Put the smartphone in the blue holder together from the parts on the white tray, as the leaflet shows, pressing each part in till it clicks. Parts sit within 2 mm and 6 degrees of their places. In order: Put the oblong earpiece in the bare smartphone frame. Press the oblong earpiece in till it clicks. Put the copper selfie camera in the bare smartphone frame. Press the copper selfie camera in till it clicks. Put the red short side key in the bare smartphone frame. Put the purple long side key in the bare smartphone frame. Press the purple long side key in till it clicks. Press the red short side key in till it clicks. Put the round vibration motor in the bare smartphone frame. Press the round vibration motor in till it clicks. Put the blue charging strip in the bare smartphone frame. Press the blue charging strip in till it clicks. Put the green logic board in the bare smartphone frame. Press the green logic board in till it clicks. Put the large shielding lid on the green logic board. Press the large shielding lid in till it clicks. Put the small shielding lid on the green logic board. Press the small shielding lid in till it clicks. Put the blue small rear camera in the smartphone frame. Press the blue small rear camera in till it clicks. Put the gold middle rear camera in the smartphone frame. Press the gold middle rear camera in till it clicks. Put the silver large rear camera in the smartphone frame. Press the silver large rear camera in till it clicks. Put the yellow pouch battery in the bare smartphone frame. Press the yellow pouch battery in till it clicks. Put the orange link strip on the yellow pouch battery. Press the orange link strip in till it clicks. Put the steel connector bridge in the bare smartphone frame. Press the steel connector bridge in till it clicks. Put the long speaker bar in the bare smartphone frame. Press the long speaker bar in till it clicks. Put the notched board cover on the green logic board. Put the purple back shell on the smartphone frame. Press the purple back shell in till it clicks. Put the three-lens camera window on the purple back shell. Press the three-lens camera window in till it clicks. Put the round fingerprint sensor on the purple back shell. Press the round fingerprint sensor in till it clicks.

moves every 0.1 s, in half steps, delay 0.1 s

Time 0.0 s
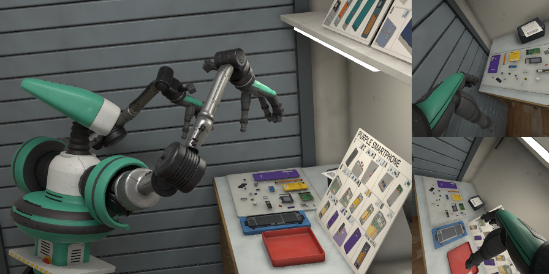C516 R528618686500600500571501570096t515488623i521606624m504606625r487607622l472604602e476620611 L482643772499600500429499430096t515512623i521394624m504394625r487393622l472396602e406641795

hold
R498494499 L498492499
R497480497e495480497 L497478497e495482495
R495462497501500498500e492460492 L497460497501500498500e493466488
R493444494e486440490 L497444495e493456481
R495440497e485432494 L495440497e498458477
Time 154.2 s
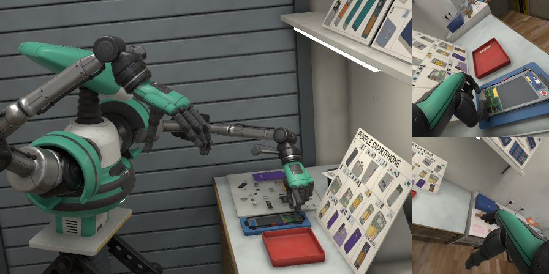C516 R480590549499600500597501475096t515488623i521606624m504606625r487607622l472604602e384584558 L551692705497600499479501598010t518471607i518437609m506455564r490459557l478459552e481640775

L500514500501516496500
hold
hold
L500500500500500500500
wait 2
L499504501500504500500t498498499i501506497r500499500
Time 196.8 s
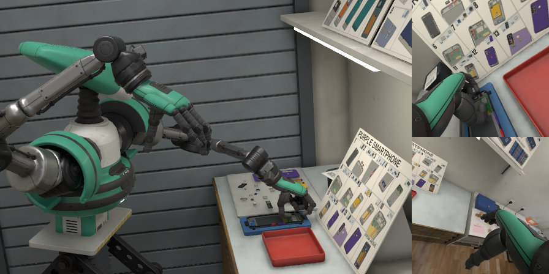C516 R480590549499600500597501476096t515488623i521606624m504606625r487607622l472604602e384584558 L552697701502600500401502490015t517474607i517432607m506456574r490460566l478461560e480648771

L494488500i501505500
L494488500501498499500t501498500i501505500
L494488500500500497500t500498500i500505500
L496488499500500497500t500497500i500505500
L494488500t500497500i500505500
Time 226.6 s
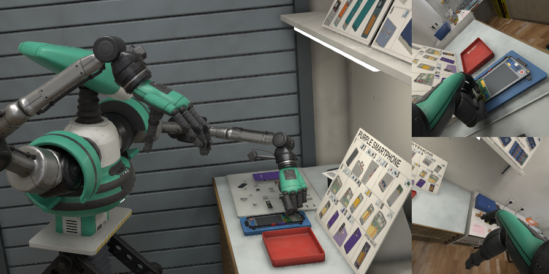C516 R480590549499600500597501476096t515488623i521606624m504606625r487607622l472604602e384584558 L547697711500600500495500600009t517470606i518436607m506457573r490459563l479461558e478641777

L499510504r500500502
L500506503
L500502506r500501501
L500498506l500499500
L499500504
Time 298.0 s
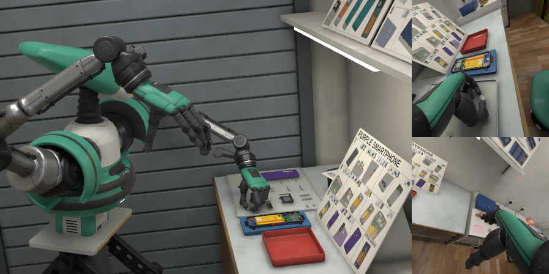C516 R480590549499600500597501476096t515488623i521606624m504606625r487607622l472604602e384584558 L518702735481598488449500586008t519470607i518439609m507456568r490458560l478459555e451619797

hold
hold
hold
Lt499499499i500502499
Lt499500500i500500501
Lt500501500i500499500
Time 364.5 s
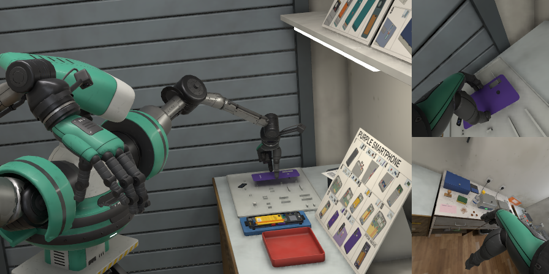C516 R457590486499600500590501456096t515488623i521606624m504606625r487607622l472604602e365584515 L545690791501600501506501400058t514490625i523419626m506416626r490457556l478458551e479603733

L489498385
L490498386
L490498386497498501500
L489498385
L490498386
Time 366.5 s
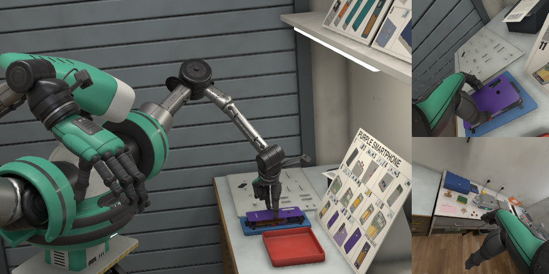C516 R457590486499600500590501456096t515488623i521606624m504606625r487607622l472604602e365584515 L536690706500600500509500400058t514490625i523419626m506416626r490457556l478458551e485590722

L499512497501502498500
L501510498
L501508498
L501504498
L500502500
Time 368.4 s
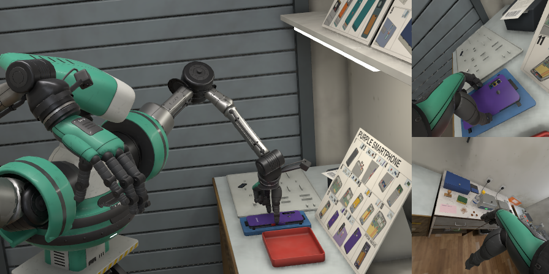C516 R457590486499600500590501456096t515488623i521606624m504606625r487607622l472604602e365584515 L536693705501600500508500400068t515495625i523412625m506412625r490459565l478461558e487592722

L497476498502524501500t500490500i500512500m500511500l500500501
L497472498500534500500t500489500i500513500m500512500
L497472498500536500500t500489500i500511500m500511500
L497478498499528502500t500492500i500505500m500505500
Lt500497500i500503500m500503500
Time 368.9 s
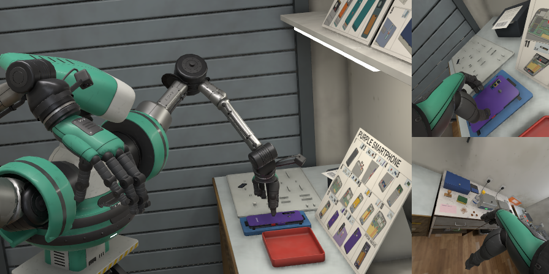C516 R457590486499600500590501456096t515488623i521606624m504606625r487607622l472604602e365584515 L535687705500600500488500401043t515483625i523426625m506425625r490460566l479461560e482585722

Lt500501500i501500500
Lt500496499i500503500m500503500r500500499l500500499
Lt500498500i500501500m500501500r499500500l501500500
L500506500t500494499i500502499m500502499r500500499
L502518501501500498500t500501500i500499500m500499500r500500501l500500501
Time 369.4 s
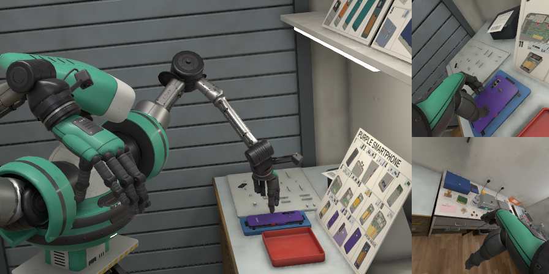C516 R457590486499600500590501456096t515488623i521606624m504606625r487607622l472604602e365584515 L535686704499600500482500402034t515478624i524430625m506429625r490460566l479461559e480583722

L502528501t500501500e518514497
L502530501
L502524501
L501516498
L500510500
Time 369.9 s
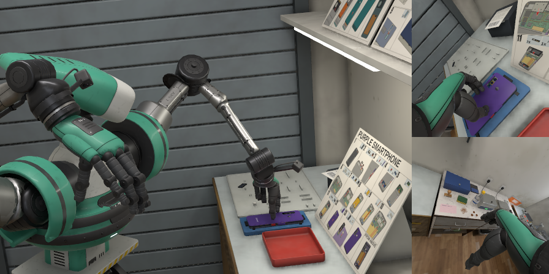C516 R457590486499600500590501456096t515488623i521606624m504606625r487607622l472604602e365584515 L535692705500600500482500402034t515478624i524429625m506428625r490460567l478461560e484587722

L498510499
L500508500
L500508500i500499500
hold
hold
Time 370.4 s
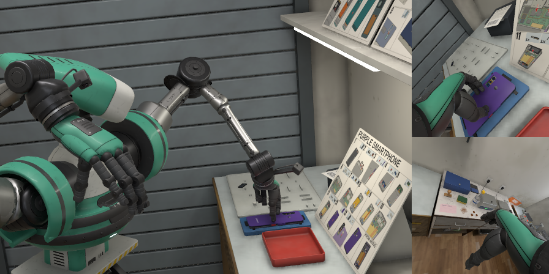C516 R457590486499600500590501456096t515488623i521606624m504606625r487607622l472604602e365584515 L536693704501600500482500402034t515478624i524429625m506429625r490460567l478461560e485588722

L499496502m501499501
L499484502
L499468502
L498458499
L498458499
L500466500
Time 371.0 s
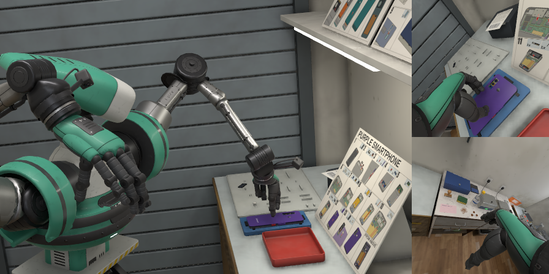C516 R457590486499600500590501456096t515488623i521606624m504606625r487607622l472604602e365584515 L536688705500600500482500402036t515478624i524428625m507427626r490460567l478461560e482585722

L499480502
hold
hold
hold
hold
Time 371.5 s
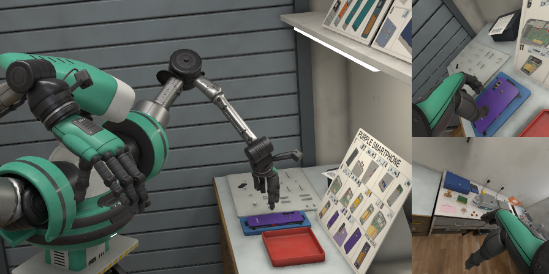C516 R457590486499600500590501456096t515488623i521606624m504606625r487607622l472604602e365584515 L535683705500600500482500402036t515478624i524428625m507427626r490460567l478461560e479582722

Lt500504501i500495502m499505497
Lt499514502i497484502m498518486
Lt500521501i496474500m499526469
Lt500528498i494477498m500522461
Li494487497m501510470
Lt500512497i496492497m501502482
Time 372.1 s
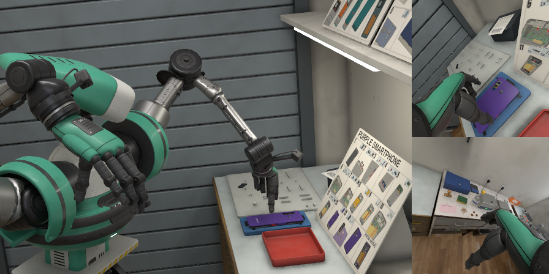C516 R457590486499600500590501456096t515488623i521606624m504606625r487607622l472604602e365584515 L535683705500600500482500402062t515505625i518400626m506456588r490460567l478461560e479582722

Lm500500491
Lm500500495
hold
L500498504500502500500t500491502i499511502
L498498515500510500500t500485502i499516501
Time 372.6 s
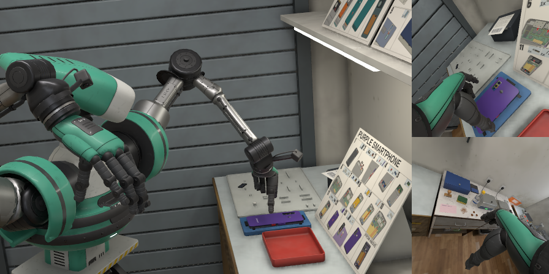C516 R457590486499600500590501456096t515488623i521606624m504606625r487607622l472604602e365584515 L535683705500600500482500402071t515512623i516395623m506457574r490460567l478461560e479582722

L495500529502518501500t501485498i500517495
L490500545502528501500t500488494i500513488
L487500557502536501500t500490487i501512484
L484498563501540503500t500490485i501510489
L484498567501540503500t501489489i502510495e442474503
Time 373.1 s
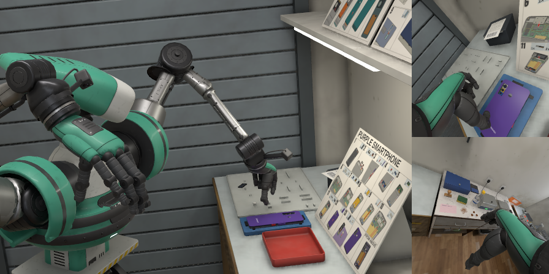C516 R457590486499600500590501456096t515488623i521606624m504606625r487607622l472604602e365584515 L533683715499600501460501408035t515489615i516422610m506457574r490460567l478461560e472577722

L484498567502538501500t501488494i501509499e441484510
L484500567502538501500t501490498i500505500e437496517
L484500567502538501500t500497499i500504500e443498515
L486500568502538501500
L485500570502538501500t500501500
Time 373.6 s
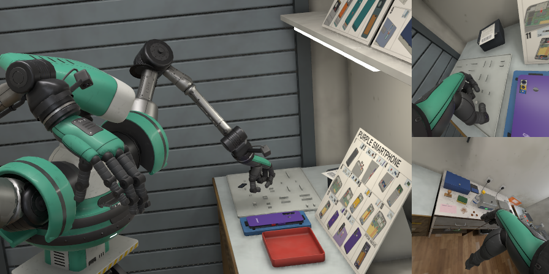C516 R457590486499600500590501456096t515488623i521606624m504606625r487607622l472604602e365584515 L529683732498600502432500427017t516476606i517432608m506457574r490460567l478461560e457573724

L483500569502538501500t501497500
L484500567503540499500
L484500567503540499500t500499499i500502499r500500499l501500499
L486502568502538501500t500501500i500501500
L486502568502538501500t500499500i500502499
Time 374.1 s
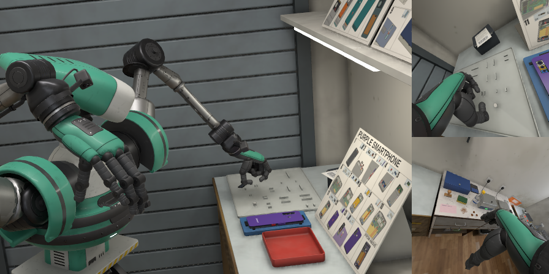C516 R457590486499600500590501456096t515488623i521606624m504606625r487607622l472604602e365584515 L525684749498600505411500455014t517474606i517434608m506457574r490460566l479461560e450572724

L486502568502538501500t501496499i501504498m500500498r500500498l500500499
L484502567501538498500t500499500i500499500m500500499r500500499
L484504567503538499500t500500501i500498501m500500501r500500501l500500501
L483506569503540499500
L483506569502540501500
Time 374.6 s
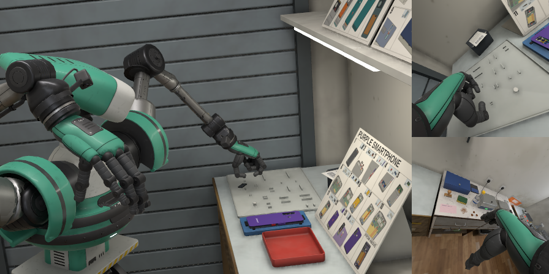C516 R457590486499600500590501456096t515488623i521606624m504606625r487607622l472604602e365584515 L521685767499600507401500488013t517473606i518434608m506457574r490460566l479461559e450576728

L484508567503538499500
L484510567503538499500
L485514565503538499500
L486520564503538499500
L488526556503538499500
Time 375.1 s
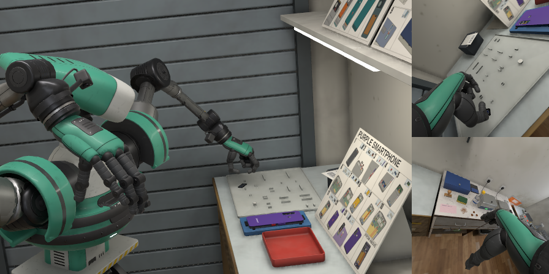C516 R457590486499600500590501456096t515488623i521606624m504606625r487607622l472604602e365584515 L517687784502600508403500522013t517473607i518433608m506457574r490460566l479461560e453588735

L489532542503538499500
L492532530503536499500
L495530516501530498500
L499522506501520498500
L499512502502510501500
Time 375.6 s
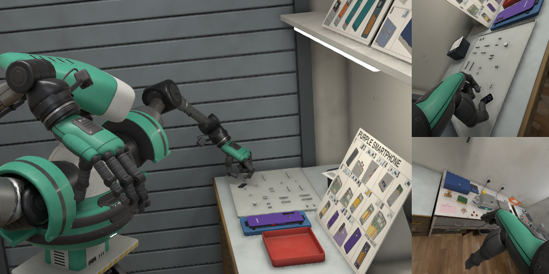C516 R457590486499600500590501456096t515488623i521606624m504606625r487607622l472604602e365584515 L515695792506599508414501551013t517473607i518433608m506457574r490460566l479461560e459605740

hold
hold
L503512502
L505524503
L507530504498500499500
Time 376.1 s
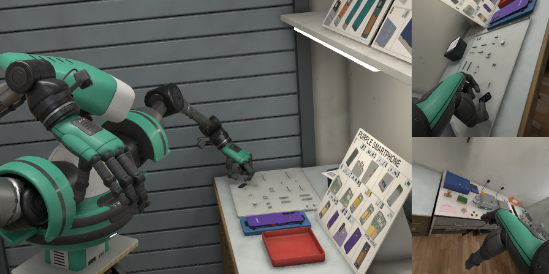C516 R457590486499600500590501456096t515488623i521606624m504606625r487607622l472604602e365584515 L516697793505599509415500553013t517473607i518433608m506457574r490460566l479461560e461608740

L504524505
L503516502
L502510501
hold
L500502500
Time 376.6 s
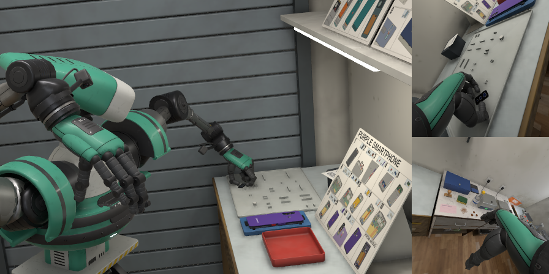C516 R457590486499600500590501456096t515488623i521606624m504606625r487607622l472604602e365584515 L517702793506599508415501553013t517473607i518433608m506457574r490460566l479461560e464614741

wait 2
Lt500495499i500505500
hold
Lt500495500i500505500
Li500505500
hold
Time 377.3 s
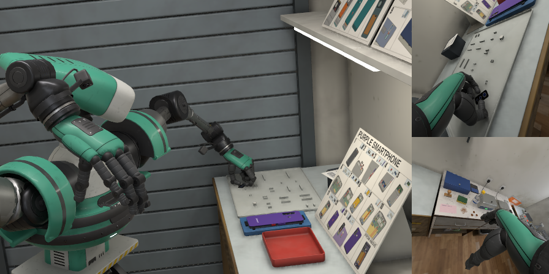C516 R457590486499600500590501456096t515488623i521606624m504606625r487607622l472604602e365584515 L517702793506599508415501553007t517468606i518437608m506457574r490460566l479461560e464614740

Lt500503500i500501500
Lt500500498i500503498m500499498r500500498l500500498
Lt501497498i501505498m500500497r500500497
Lm500500497r500500497l501500497
L500496500m500500497r500500497
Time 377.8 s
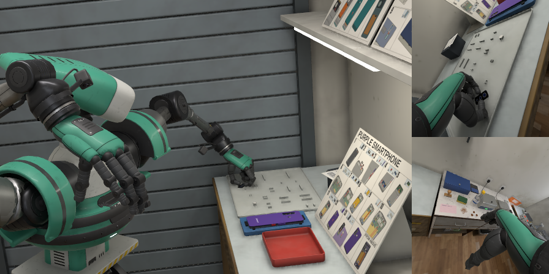C516 R457590486499600500590501456096t515488623i521606624m504606625r487607622l472604602e365584515 L517702793506599508415500553007t517469606i518439607m506456572r490460565l479461558e464614741

L500492500m500500497r500500497l501499497
L500486500m500500497r500500497
L498482499m500500497r500500497l500500498
L497478498m500500497l500500498
L499480497
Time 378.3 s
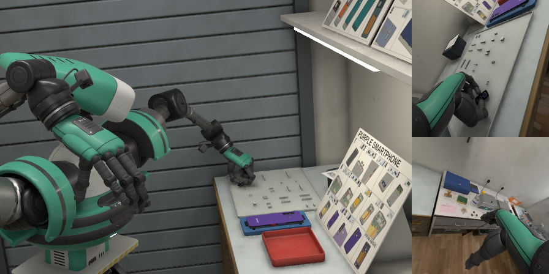C516 R457590486499600500590501456096t515488623i521606624m504606625r487607622l472604602e365584515 L516700793506599508415500553006t518469607i518439608m506457568r490460560l479460554e463612741

Lt499497498m500499498r500499499l500499499
hold
L500500500
Lr499499499l500499499
L499494497500496500500
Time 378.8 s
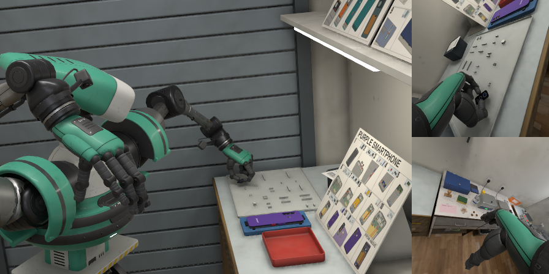C516 R457590486499600500590501456096t515488623i521606624m504606625r487607622l472604602e365584515 L516697793506599508415500553006t518469607i518439608m506456565r490459559l479459553e462610740

L501484494500488500500
L506476485500478500500
L513474470500468500500
L516476456500462500500
L520480447500460500500
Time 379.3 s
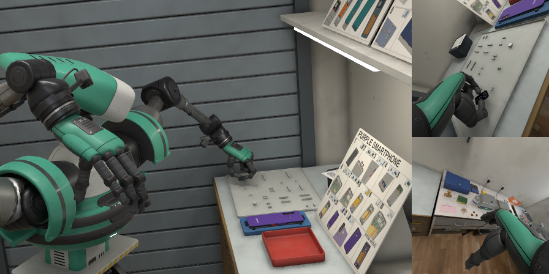C516 R457590486499600500590501456096t515488623i521606624m504606625r487607622l472604602e365584515 L517694790504599509409500540006t518469607i518439608m506456565r490459558l478458552e458601739

L521486440500460500500
L522490439497458501500
L523492441497458501500
L523494441500460500500
L523496441500460500500
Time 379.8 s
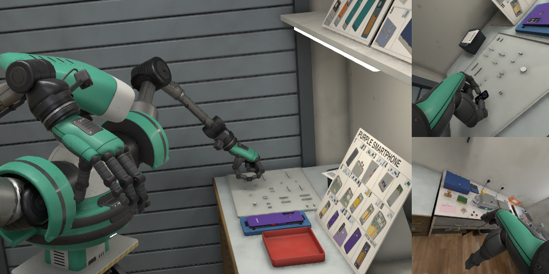C516 R457590486499600500590501456096t515488623i521606624m504606625r487607622l472604602e365584515 L523690776501600509400500505006t517469607i518439608m506456565r490459558l478458552e453586734

L523496441500460500500
L523498441497460501500
L523498441497460501500
L523500441500460500500
L523498441500458500500e523486484
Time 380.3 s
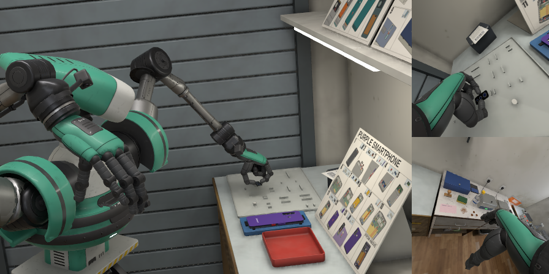C516 R457590486499600500590501456096t515488623i521606624m504606625r487607622l472604602e365584515 L528690761497600508405500470006t517469607i518439608m506456565r490459558l478458552e455578729

L521498440500458500500
L520500442500460500500
L523500441500460500500
L522500443499460502500
L522500443499460502500
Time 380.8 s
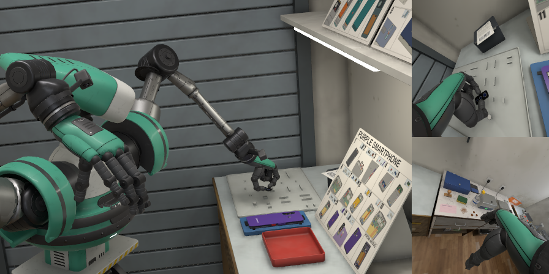C516 R457590486499600500590501456096t515488623i521606624m504606625r487607622l472604602e365584515 L534690746495600507422501437006t517469607i518439608m506456565r490459558l478458552e461577727

L522502443500460500500
L521502440500458500500
L521502440500458500500e543536506
L523502441498460499500
L523504444497460501500
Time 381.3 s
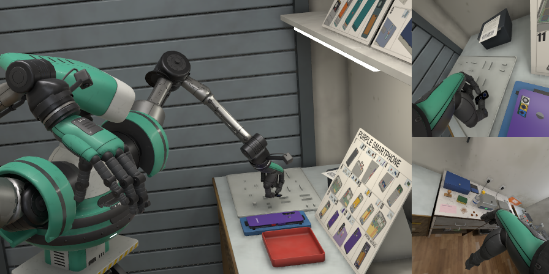C516 R457590486499600500590501456096t515488623i521606624m504606625r487607622l472604602e365584515 L539690730493600504450500414006t517469607i518439608m506456565r490459558l478458552e470584728

L522504446499460502500
L520504447500460500500
L518506453500460500500
L516508461500458500500
L510512471500462500500
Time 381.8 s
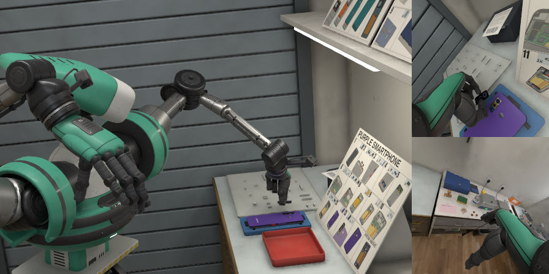C516 R457590486499600500590501456096t515488623i521606624m504606625r487607622l472604602e365584515 L544691716492600501483500401006t517469607i518439608m506456565r490459558l478458552e481601731

L507514481500472500500
L503512490500482500500
hold
hold
L500498500501500498500
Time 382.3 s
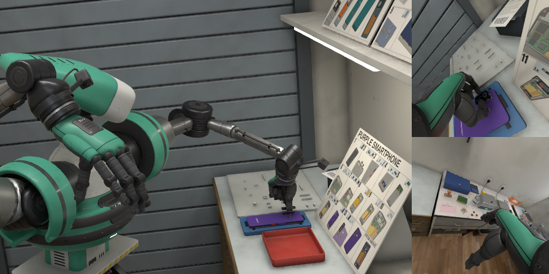C516 R457590486499600500590501456096t515488623i521606624m504606625r487607622l472604602e365584515 L546694712492600499506500400006t517469607i518439608m506456565r490459558l478458552e483622732

hold
hold
L500508500
L498514499
L498514499
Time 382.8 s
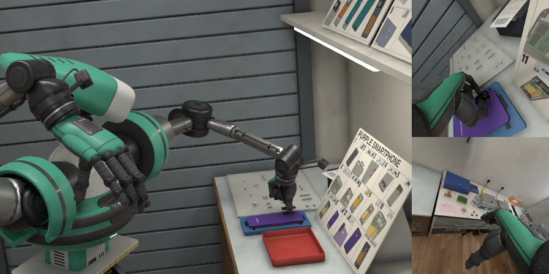C516 R457590486499600500590501456096t515488623i521606624m504606625r487607622l472604602e365584515 L546694712493600500506500400006t517469607i518439608m506456565r490459558l478458552e483622732

L498512499
L500508500
L500506500
hold
hold
